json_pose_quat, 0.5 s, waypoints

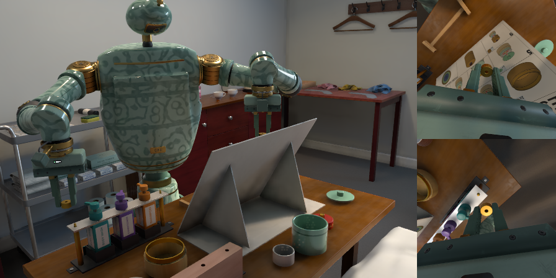R 613 -275 172, 0 0 -100, -7 -100 0, 23. L 437 307 239, 0 0 -100, 40 92 0, 23. Base. Camera 1479 -131 534, -94 23 -27, 25 97 -4
{"right": {"position": [0.613, -0.275, 0.172], "rotation": [0.001, 0.999, -0.035, 0.002], "gripper": 0.023}, "left": {"position": [0.437, 0.307, 0.239], "rotation": [0.001, -0.204, -0.979, 0.000], "gripper": 0.023}, "base": [0.000, 0.000, 0.000]}

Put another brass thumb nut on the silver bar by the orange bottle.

{"right": {"position": [0.631, -0.264, 0.150], "rotation": [0.002, 0.973, 0.230, 0.000], "gripper": 0.019}, "left": {"position": [0.460, 0.186, 0.217], "rotation": [0.002, -0.029, -1.000, 0.001], "gripper": 0.019}}
